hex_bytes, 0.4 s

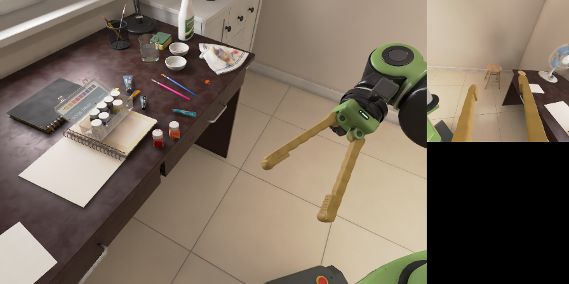R 152 325 215, -64 37 -68, -77 -37 52, 96. Camera 630, 7 74 67, 100 -9 0

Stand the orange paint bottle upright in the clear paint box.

3D3AFA7D382249C309000
